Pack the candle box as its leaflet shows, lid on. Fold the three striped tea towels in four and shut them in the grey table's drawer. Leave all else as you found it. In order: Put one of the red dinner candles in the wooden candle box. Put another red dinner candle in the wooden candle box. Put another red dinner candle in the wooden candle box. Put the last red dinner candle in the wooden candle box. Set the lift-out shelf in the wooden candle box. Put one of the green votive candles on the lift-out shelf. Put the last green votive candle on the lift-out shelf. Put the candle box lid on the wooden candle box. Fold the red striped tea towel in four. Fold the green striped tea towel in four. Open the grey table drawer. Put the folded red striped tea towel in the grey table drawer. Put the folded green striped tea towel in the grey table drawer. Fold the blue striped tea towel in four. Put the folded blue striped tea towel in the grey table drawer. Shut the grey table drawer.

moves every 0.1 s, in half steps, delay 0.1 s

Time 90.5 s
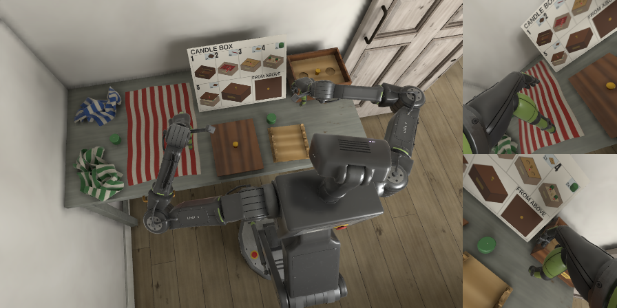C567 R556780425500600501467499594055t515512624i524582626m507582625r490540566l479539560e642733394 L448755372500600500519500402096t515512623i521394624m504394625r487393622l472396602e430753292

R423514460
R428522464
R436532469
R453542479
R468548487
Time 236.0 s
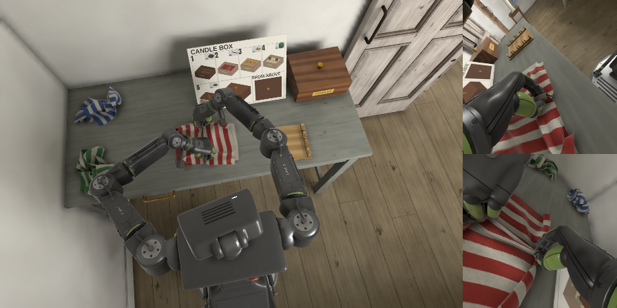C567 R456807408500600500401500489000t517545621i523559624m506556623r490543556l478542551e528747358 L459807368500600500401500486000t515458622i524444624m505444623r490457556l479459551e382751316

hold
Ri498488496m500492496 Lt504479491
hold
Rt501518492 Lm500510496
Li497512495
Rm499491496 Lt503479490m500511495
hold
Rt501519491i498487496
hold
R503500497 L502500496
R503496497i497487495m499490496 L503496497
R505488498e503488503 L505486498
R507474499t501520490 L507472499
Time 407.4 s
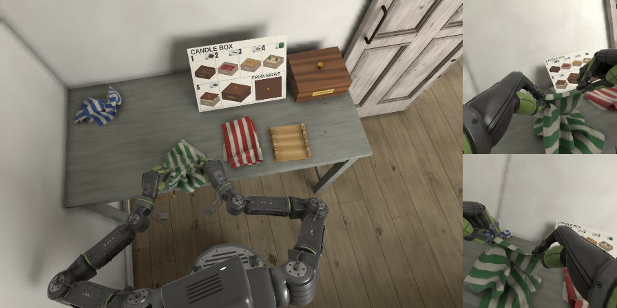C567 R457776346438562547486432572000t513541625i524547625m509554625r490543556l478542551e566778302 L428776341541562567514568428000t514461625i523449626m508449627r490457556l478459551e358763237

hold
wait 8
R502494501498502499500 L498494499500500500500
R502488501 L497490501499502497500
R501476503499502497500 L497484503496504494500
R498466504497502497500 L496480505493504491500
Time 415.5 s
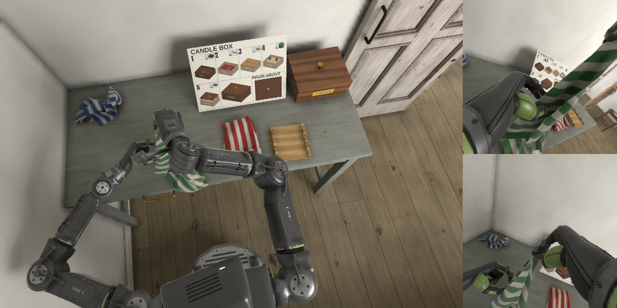C567 R435704353460587530483461591000t512541625i524547624m509554625r490543556l478542551e521718320 L423752350593531520518510402020t515470624i524435625m506436625r490460566l479461559e355743246

L502546496
L503538499500498500500
L503526499
L503514497
L503504497
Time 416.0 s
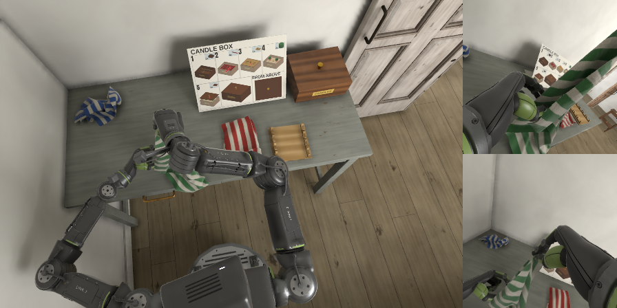C567 R435704353460587530483461591000t512541625i524547624m509554625r490543556l478542551e521718320 L422763350593531521519510402020t515470624i524435625m506436625r490460566l479461559e356749246

hold
hold
hold
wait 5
L497496497
L489496495t500501500m500499500
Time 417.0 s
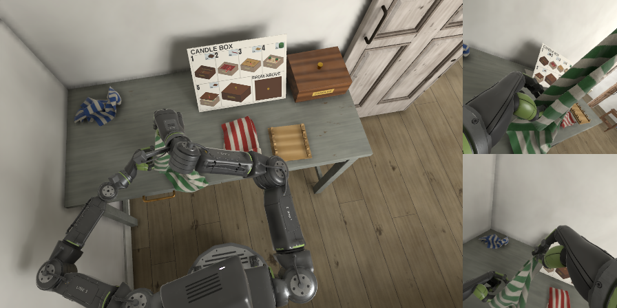C567 R435704353460587530483461591000t512541625i524547624m509554625r490543556l478542551e521718320 L422763350593531521519510402020t515470624i524435625m506436625r490460566l479461559e356749245

L476496495
L466494493
L457492489
L453492488t500501500i500499500m500499500
L458494481497500501500
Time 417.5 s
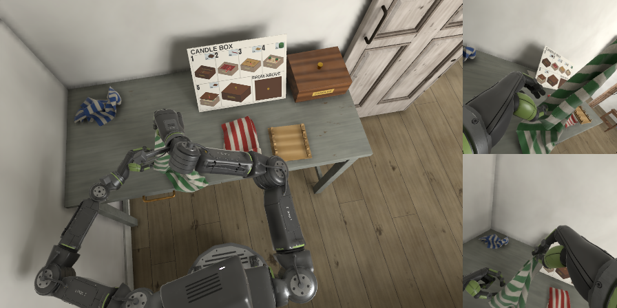C567 R434704353460587530483461591000t512541625i524547624m509554625r490543556l478542551e521718320 L413762348593531521519510402021t515471624i524435625m507435625r490460566l479461559e355749241

L469496475494502500500t500502500i500498500m500498500
L483498467490500498500
L495500464488500497500i500498500
L501500470490500498500
L503498482494500500500
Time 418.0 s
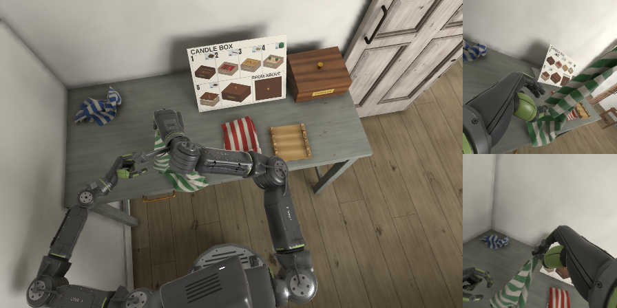C567 R435704353460587530483461591000t512541625i524547624m509554625r490543556l478542551e521718320 L407763341593532518519502402025t515473624i524433625m507433625r490460566l479461559e352745233

L503498493
hold
hold
hold
hold
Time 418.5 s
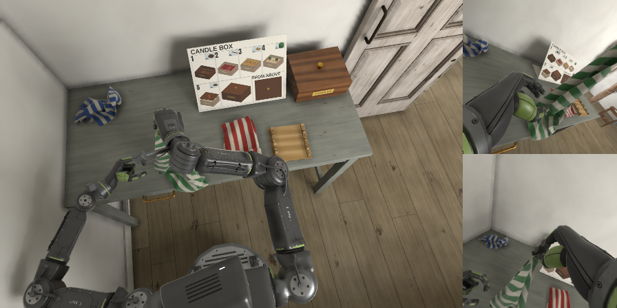C567 R435704353460587530483461591000t512541625i524547624m509554625r490543556l478542551e521718320 L407763339593532518519500402025t515473624i524432625m507433625r490460566l479461559e352745232

hold
L503496497
hold
hold
L503498497
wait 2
L504498500500504500500
L508498501500508500500t500502500m500499500
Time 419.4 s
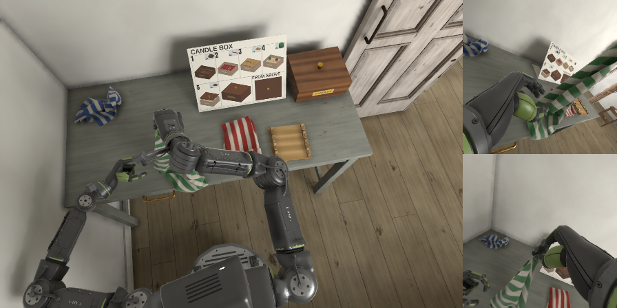C567 R435704353460587530483461591000t512541625i524547624m509554625r490543556l478542551e521718320 L407763339593532517518500402025t515473624i524432625m507433625r490460566l479461559e352745233

L511500505500514500500
L514502508500518500500i500499500m500498500
L520504510500524500500
L524504510500526500500i500499500
L528504505500520500500
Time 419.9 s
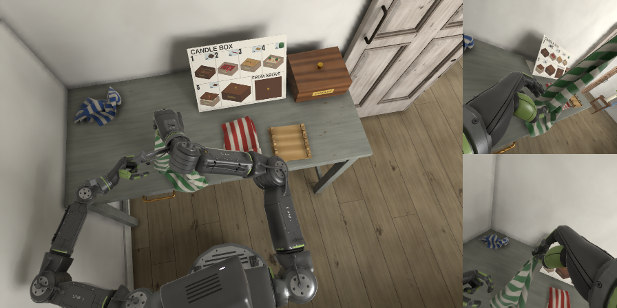C567 R435704353460587530483461591000t512541625i524547624m509554625r490543556l478542551e521718320 L410764340595532501501500400028t514475624i524432625m507431625r490460566l479461559e355750242

L530502501502512501500
L534500496
L535500495500500500500
L533500494t501496500i500502500m500502500r500500499
L528498494t501501500i500499500m499500500r500500501
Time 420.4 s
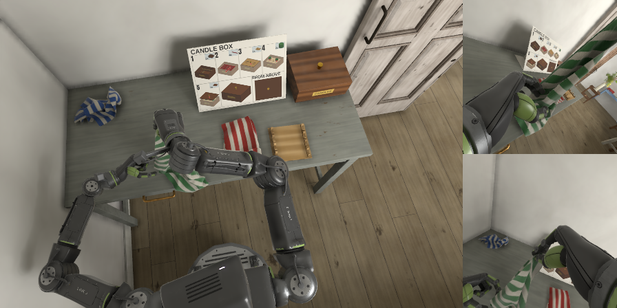C567 R435704353460587530483461591000t512541625i524547624m509554625r490543556l478542551e521718320 L419765340595532494493500400029t514475624i524431625m507431625r490460566l479461559e356752245

L521496496t501496499i500502499m500503499r500500499
L514496497t500502500i500500501m500501500r500500501
Li500500501m500500501
L503498499m500499501
Lt500498501i500503500m500502500
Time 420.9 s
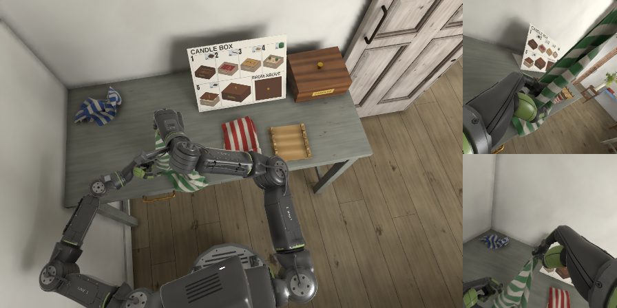C567 R435704353460587530483461591000t512541625i524547624m509554625r490543556l478542551e521718320 L422765340595532494494500400027t515474624i524432626m506432626r490460566l479461559e356752245

Lt500495500i499505499m500504499r500500499
Lt500498501i500502500m500502500
Lt500499500
Li501500500
Lt500494499i500504499m500504499
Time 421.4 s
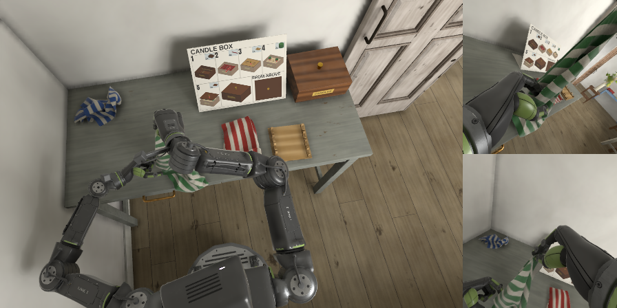C567 R435704353460587530483461591000t512541625i524547624m509554625r490543556l478542551e521718320 L422765340595531494494500400022t515471624i524435626m506434626r490460566l479461559e356752245

Lt500499500i500502500m500501500r500500501
Lt500493498i499504499m500504498r500500499l500500499
Lt500498500i500502500m500503500r500500501l501500500
Lt500495499i499503499m500503499r500500499
Lt501488496i499506498m500506498r500499498l500500498
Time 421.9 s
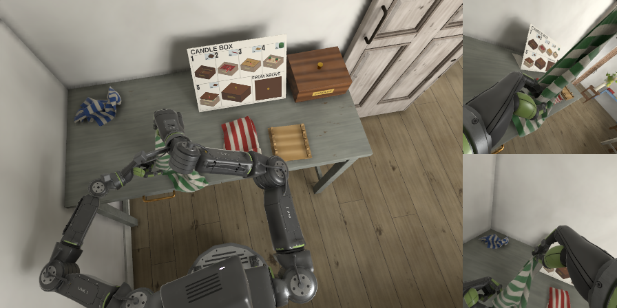C567 R435704353460587530483461591000t512541625i524547624m509554625r490543556l478542551e521718320 L422765340595531494494500400011t515465623i524440625m506439625r490460566l479461559e356752245

Lt500499500i500501500m500501500r500499500l500501500
Lt501494498i500503499m500503499r500500499l500500499
Lt499506502i501497501m500498501r500500501l500500501
Lt500497500i500501500m500502500r500500499l500499499
Lt501494498i499503499m500504499r500500497l500500497
Lt501491497i499505499l501500497
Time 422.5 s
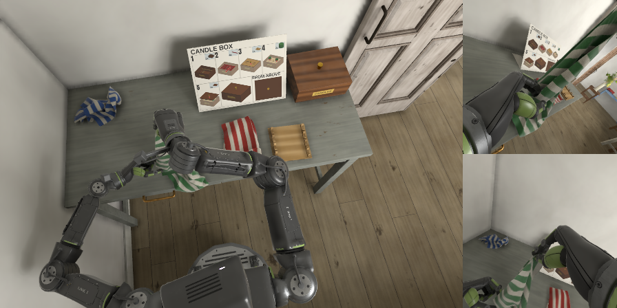C567 R435704353460587530483461591000t512541625i524547624m509554625r490543556l478542551e521718320 L422765340595531494494500400003t516460622i523442624m506442624r490460564l479461558e356752245

Lt499506502i501499501m500498501r500500502l500500502
Lt499502501i501498501m500499501
Lt500496499i500501499m500502499r499499500l500499500
Lt501487496i499505498m499507498r500500497
Lt502482492i498509497m499509496r500500497
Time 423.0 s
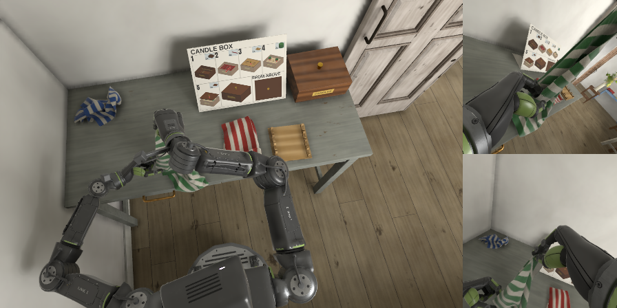C567 R435704353460587530483461591000t512541625i524547624m509554625r490543556l478542551e521718320 L422765340595531494494500400000t515458622i523443624m506444624r490459564l479460558e356752245

Lt502483492m499509496r500500497l501500498
Lt502482492i498509497r500500497l500500498
Ll500500498
Lm500509496r500500497l500500498
Lt503482492l500499498
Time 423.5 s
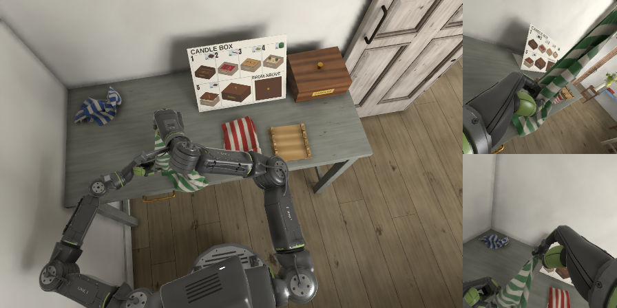C567 R435704353460587530483461591000t512541625i524547624m509554625r490543556l478542551e521718320 L422765340595531494494500400000t515456622i523444624m506446624r490460560l479460554e356752245

Lr500499498l500499498
Li499510497r500499498l500499498
Li499510496
Lm499510495r499499499
Lt502481491
Lr499498499
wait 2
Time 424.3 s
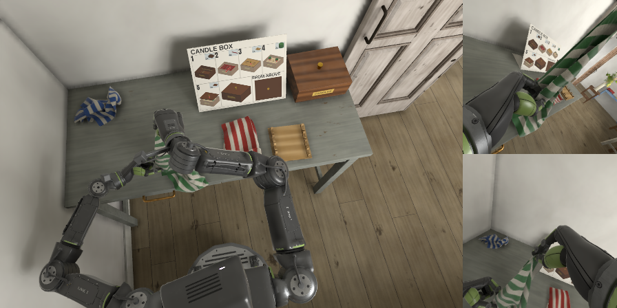C567 R435704353460587530483461591000t512541625i524547624m509554625r490543556l478542551e521718320 L422765340595531494494500400000t516457622i524445624m506446624r490457556l478458551e356752245

hold
hold
L497496497
L491492496
L478488495
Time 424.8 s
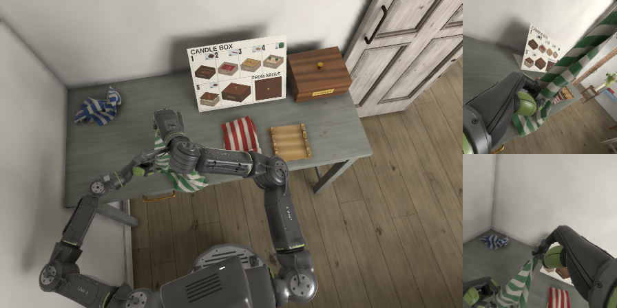C567 R435704353460587530483461591000t512541625i524547624m509554625r490543556l478542551e521718320 L421765340595531494494500400000t516457622i524445624m506446624r490457556l478458551e356752245

L468486494
L463482491
L458476492
L458470492503492503500
L461468491506484507500
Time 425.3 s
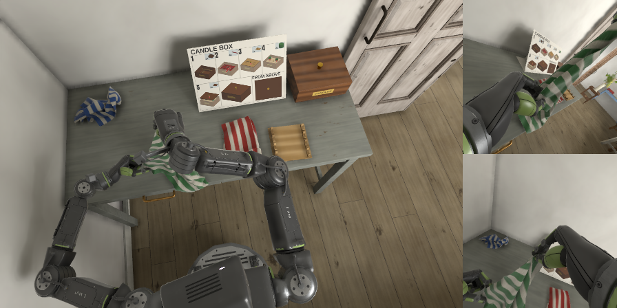C567 R434704353460587530483461591000t512541625i524547624m509554625r490543556l478542551e521718320 L410760338595532497496501400000t516457622i524445624m506447624r490457556l478458551e354749240

L461464489509480510500
L463464489509478510500
L469466492508480507500
L474470494506482507500
L484478498504488506500
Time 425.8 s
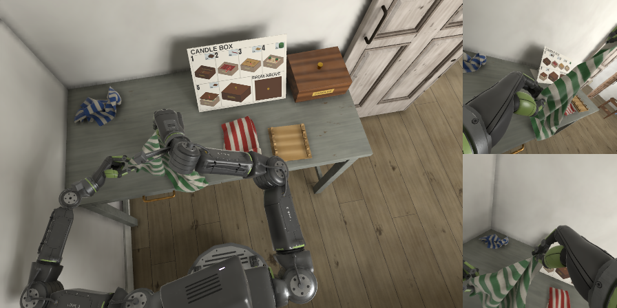C567 R435704353460587530483461590000t512541625i524547624m509554625r490543556l478542551e521718320 L399751337590539517515508401000t516457622i524445624m506447624r490457556l478458551e351741230

L491486496503492503500
L497492497
hold
hold
hold
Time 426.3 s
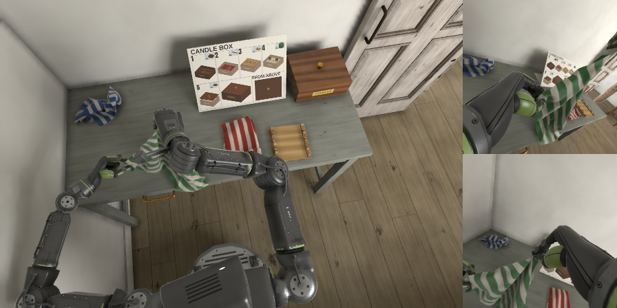C567 R435704353460587530483461591000t512541625i524547624m509554625r490543556l478542551e521718320 L398750337589540521518510402000t516457622i524445624m506447624r490457556l478458551e351740228

hold
L503496499
hold
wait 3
R505496498 L503490497500498504500
R510492497 L503482497501498507500
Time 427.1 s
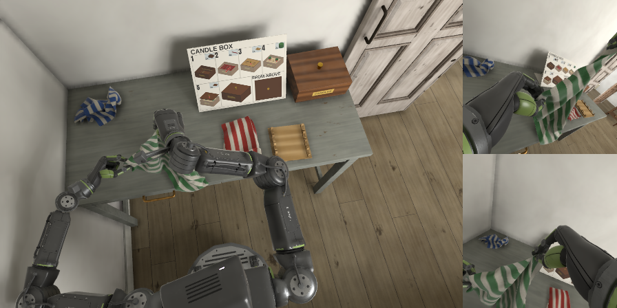C567 R435704353460587530483461591000t512541625i524547624m509554625r490543556l478542551e521718320 L398750337589541521518510402000t516457622i524445624m506447624r490457556l478458551e351740228

R517488496500502500500 L502468496502498512500
R519484495501504498500 L502456496501496518500
R522480494e516472498 L502446496502494522500
R526478493501502498500e523462496 L502440496503494525500
R529476492501504498500e521470496 L502436494503494525500
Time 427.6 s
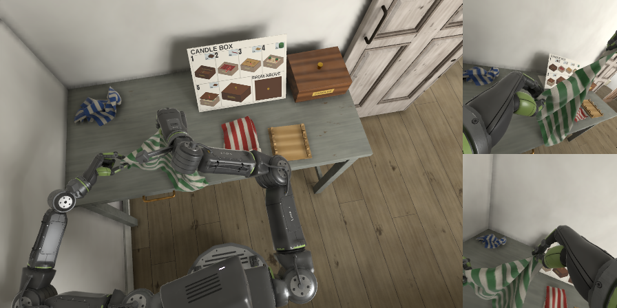C567 R439700352461587531484461591000t512541625i524547624m509554625r490543556l478542551e525713320 L397739337581553525521514403000t516457622i524445624m506447624r490457556l478458551e351736228

R527478492499504497500e519470495 L502436494503494525500
R526478493499504497500e520466493 L502436496503494525500
R528478494501504498500e520472493 L502436496503494525500
R528480494501502498500e522474494 L504438495503492525500
R528478494501502498500e523470492 L506438496503492525500
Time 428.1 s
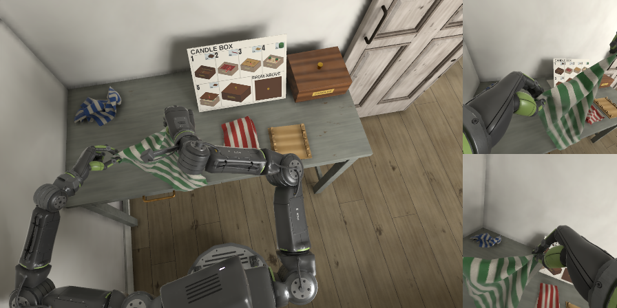C567 R446695351464588532487461591000t512541625i524547624m509554625r490543556l478542551e532705319 L396723336564570531523522405000t516457622i524445624m506447624r490457556l478458551e351731234

R530480495501504498500e521474491 L510438497504494523500
R531482493499504497500e521476491 L510438496502492520500
R531482493499504497500e524472488 L512438496502492520500
R531484493502504496500e523478490 L514438497502492520500
R531486493502504496500 L514440497502492520500
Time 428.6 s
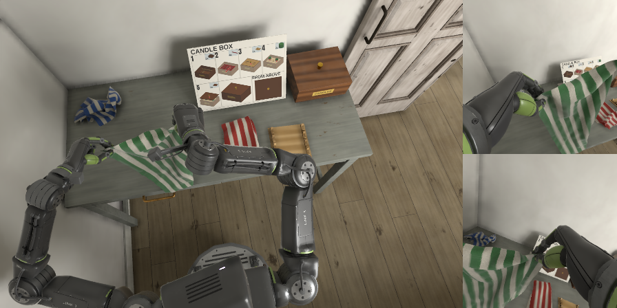C567 R454690350467588534489461591000t512541625i524547624m509554625r490543556l478542551e539698316 L397707336546581537524529407000t516457622i524445624m506447624r490457556l478458551e354724245

R531484493499504497500 L512440498504490521500e515460532
R532486496499504497500 L512440498502490522500e518454531
R531486493501504498500 L514440497502492520500
R529486492501502498500 L514446497503494519500
R526490495501502498500 L512454498502494516500
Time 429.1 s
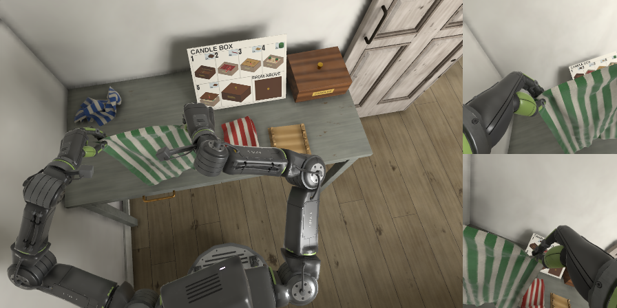C567 R461687349471589535491461592000t512541625i524547624m509554625r490543556l478542551e543696315 L399691336526587542526536410000t516457622i524445624m506447623r490457556l478458551e359712254

R519492497 L508466497502494512500
R512494496500502500500t506527488 L505478498501496507500
hold
L501496498
hold
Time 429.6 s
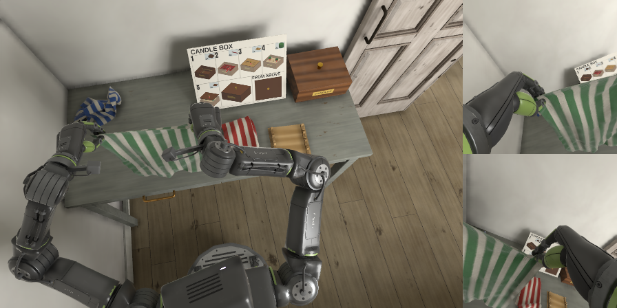C567 R464686348472589535492461592000t512541625i524547624m509554625r490543556l478542551e544695315 L400685336518588544526539412000t516457622i524445624m506447623r490457556l478458551e361708256

hold
hold
hold
hold
hold
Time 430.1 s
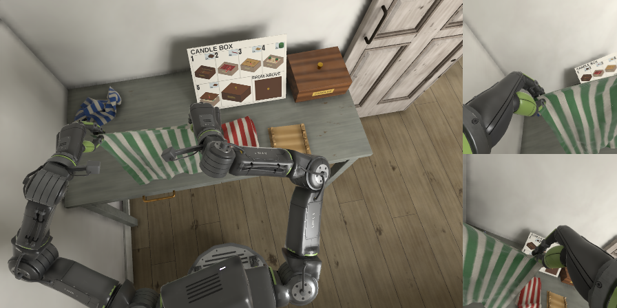C567 R464686348472589535492461592000t512541625i524547624m509554625r490543556l478542551e544695315 L400685336518588544526539412000t516457622i524445624m506447623r490457556l478458551e361708256

hold
hold
hold
hold
hold
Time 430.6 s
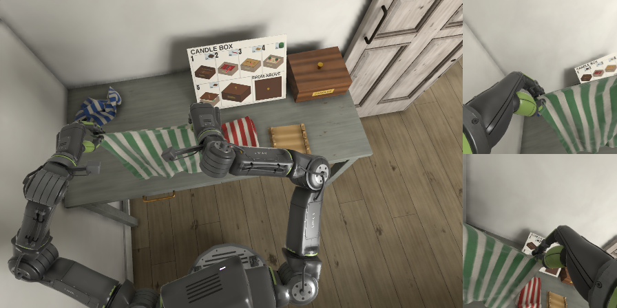C567 R464686348472589535492461592000t512541625i524547624m509554625r490543556l478542551e544695315 L400685336518588544526539412000t516457622i524445624m506447623r490457556l478458551e361708256

hold
hold
hold
hold
hold
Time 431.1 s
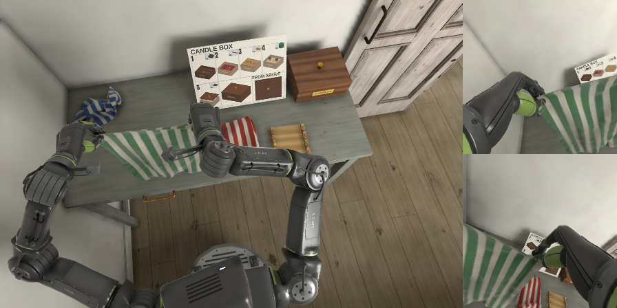C567 R464686348472589535492461592000t512541625i524547624m509554625r490543556l478542551e544695315 L400685336518588544526539412000t516457622i524445624m506447623r490457556l478458551e361708256

hold
hold
hold
hold
hold
